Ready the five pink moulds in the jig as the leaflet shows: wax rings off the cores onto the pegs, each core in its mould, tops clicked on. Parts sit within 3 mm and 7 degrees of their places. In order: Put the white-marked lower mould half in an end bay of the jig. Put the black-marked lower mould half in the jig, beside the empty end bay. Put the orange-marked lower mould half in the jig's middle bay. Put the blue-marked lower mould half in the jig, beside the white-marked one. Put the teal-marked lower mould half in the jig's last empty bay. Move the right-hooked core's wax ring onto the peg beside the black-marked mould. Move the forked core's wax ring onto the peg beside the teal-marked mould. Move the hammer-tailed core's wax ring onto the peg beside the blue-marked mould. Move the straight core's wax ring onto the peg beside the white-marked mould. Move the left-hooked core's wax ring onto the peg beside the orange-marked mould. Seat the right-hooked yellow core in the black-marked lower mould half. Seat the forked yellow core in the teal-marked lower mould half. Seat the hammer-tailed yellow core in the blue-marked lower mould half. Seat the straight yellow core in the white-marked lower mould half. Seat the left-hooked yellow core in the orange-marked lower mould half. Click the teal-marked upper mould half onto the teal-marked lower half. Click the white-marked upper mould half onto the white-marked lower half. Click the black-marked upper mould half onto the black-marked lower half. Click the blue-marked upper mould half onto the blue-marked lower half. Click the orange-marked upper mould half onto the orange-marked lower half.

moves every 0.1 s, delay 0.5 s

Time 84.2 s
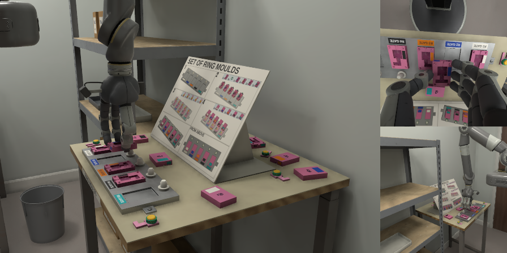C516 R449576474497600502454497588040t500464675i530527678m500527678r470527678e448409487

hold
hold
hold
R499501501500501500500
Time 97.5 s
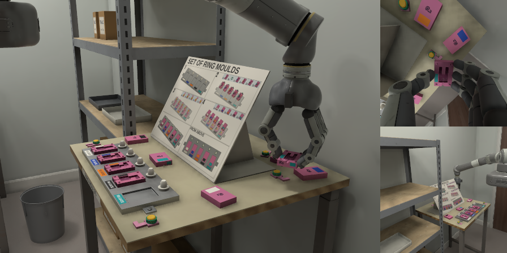C516 R553573437503600500585498448040t500468676i530531678m500531678r470530678e476470375

R436500497500512501500e477485480
R436500498500512501500e478486483
R435501499500511501500e478489484
R436503499500511501500e479492485
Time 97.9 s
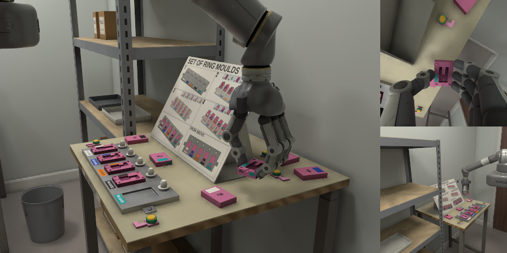C516 R527572426504600498574496433040t500468676i530531678m500531678r470530678e463461359

R441507499500510502500e483498488
R450511499500509502500e487505491
R464515500500507501500e492511494
R481517500e497515497
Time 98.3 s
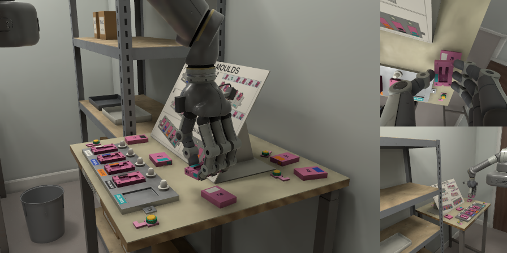C516 R498572424503600497560496420040t500468676i530531678m500531678r470530678e452455350

R493515500499501501500e501515499
R498510500e502510500
R500505501e503503501
R500502500e502500501
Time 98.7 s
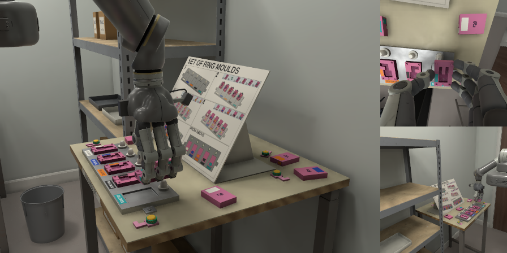C516 R474576424502600497548497412040t500468676i530531678m500531678r470530678e445457345

Re499499500
hold
hold
R501504500
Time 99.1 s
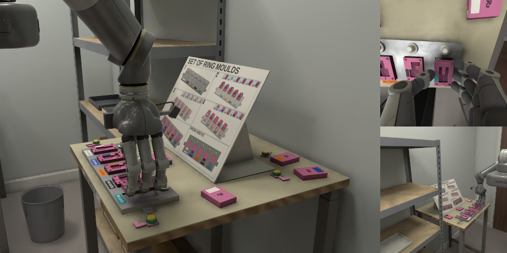C516 R470582424501600497546496411040t500468676i530531678m500531678r470530678e446462345

R501507500
R500506500
R500504500
hold
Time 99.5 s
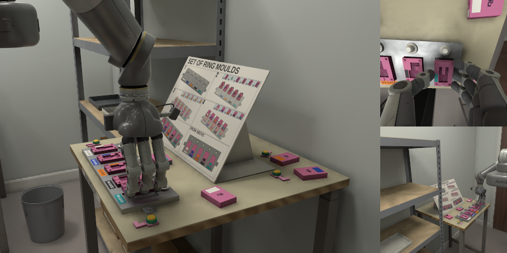C516 R470582424501600496546496411040t500468676i530531678m500531678r470530678e446462345

hold
Rt500511497i500493498m500495499r500493498
R501499500t500504499i500498500m500498500r500498500
Rt500499500i500501500m500501500r500501500
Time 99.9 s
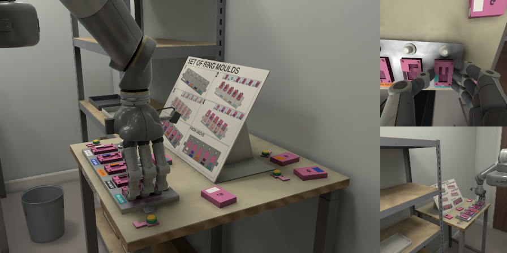C516 R471585424501600496546496411040t500468676i530531678m500531678r470530678e446463346

R500499500t500498500i500502500m500502500r500502500
R500498500t500497500i500503500m500503500r500503500
Rt500496500i500504500m500504500r500504500
Rt500496500i500504500r500504500
hold
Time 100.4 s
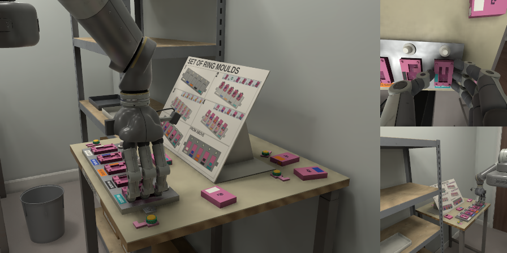C516 R471585424501600497546496411041t500467676i530531678m500531678r470531678e446463346

hold
Rm500501500
hold
R499500500e508486505
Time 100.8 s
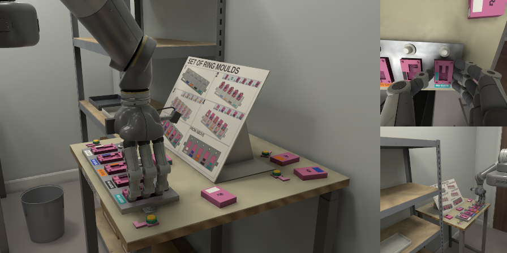C516 R471584424501600496546496411048t500463676i530535678m500535678r470535678e446463346

Re517474513
Re521467518
Re521468521
Re519468522
Re519470524
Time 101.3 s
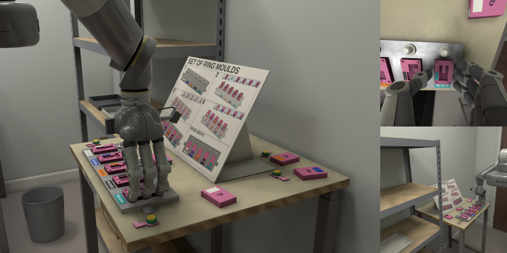C516 R471584424501600496546496411052t500461676i530537678m500537678r470537678e448460347

Re522466530
Re519470529
Re516476528
Re515477529
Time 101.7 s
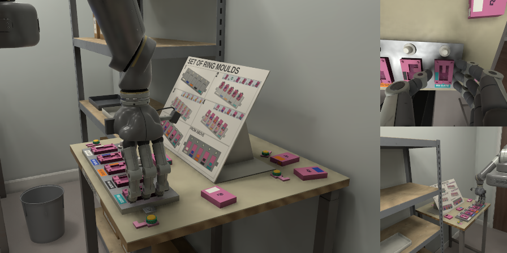C516 R471584424502600496546496411052t500461676i530537678m500537678r470537678e456448355

Re514479530
Re513480530
Re512482531
Re510484530
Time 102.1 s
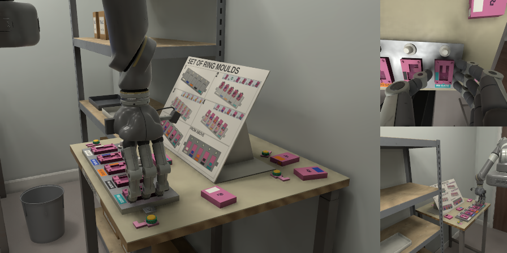C516 R471584424502600496546496411052t500461676i530537678m500537678r470537678e465435368

Re509486529
Re509487530
Re506492520
hold
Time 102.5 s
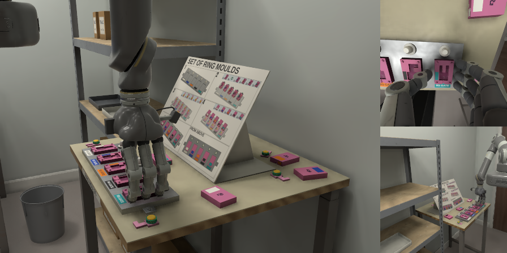C516 R471584424502600497546496411052t500461676i530537678m500537678r470537678e471427381

hold
R500493500
R500486500
R500484500
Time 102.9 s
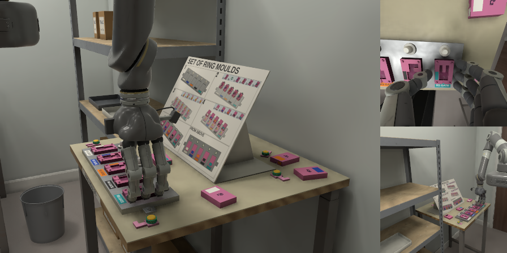C516 R471584424502600496546496411052t500461676i530537678m500537678r470537678e474422392

R500486500
R500491500
hold
hold
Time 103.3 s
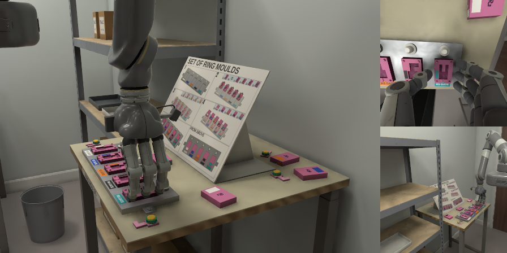C516 R471581424502600496546496411052t500461676i530537678m500537678r470537678e473418394

hold
Rt500497501i500504501m500503501r500505501
Rt500484505i500520502m500516504r500520502
Rt500465505i500551500m500534504r500551500
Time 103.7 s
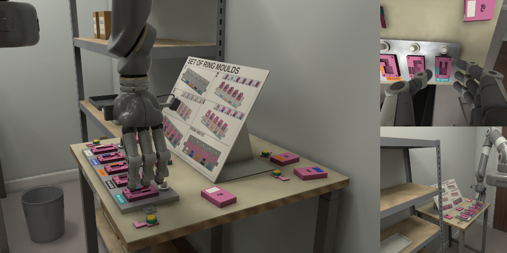C516 R471577424502600496546496411052t500461676i530537678m500537678r470537678e471413397

Rt500453500i500568488m500545500r500567488
Rt500464497i500557482m500538496r500557482
Ri500532484r500533483
Rt500487495i500516489r500516489
Rt500492497i500512491r500511492
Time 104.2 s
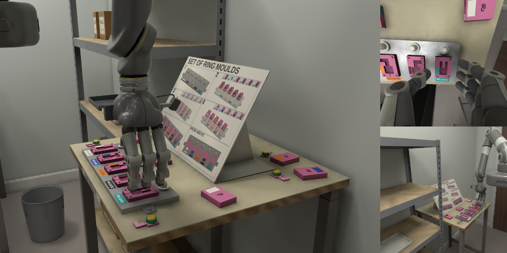C516 R471577424501600496546496411082t500447680i530559682m500553682r470559682e471413397

Rt500495498i500509493
R501500499501499500500t500506499m500492499r500506496
R501500497t500512500m500488500
R501499495500499500500t500511499m500490499
